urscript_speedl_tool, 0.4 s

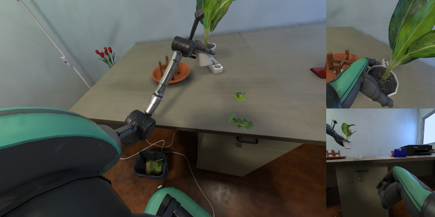R 333 503 -38, -31 57 76, 60 -51 62, 0, tips 21 44 81, 18 47 124, 7 44 75, -10 40 66, -22 39 60. L 173 237 589, 80 52 31, 36 0 -93, 96, tips 16 15 122, 22 -102 124, 3 -92 126, -18 -86 124, -36 -72 111. Base. Head 38 36. Camera 1180, -12 73 67, 99 16 0

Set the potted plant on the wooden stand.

speedl(in_tool([0.000, 0.000, 0.000, 0.00, 0.00, 0.00]), a=5) # right
rq_move(255) # right
set_thumb([0.000, 0.000, 0.000]) # right
set_index([0.000, 0.000, 0.000]) # right
set_middle([0.000, 0.000, 0.000]) # right
set_ring([0.000, 0.000, 0.000]) # right
set_little([0.000, 0.000, 0.000]) # right
speedl(in_tool([-0.039, -0.174, -0.118, 0.10, 0.02, -0.05]), a=5) # left
rq_move(40) # left
set_thumb([0.000, 0.000, 0.000]) # left
set_index([0.000, 0.000, 0.000]) # left
set_middle([0.000, 0.000, 0.000]) # left
set_ring([0.000, 0.000, 0.000]) # left
set_little([0.000, 0.000, 0.000]) # left
set_base([0.000, 0.000, 0.000])
set_head([0.00, 0.00])
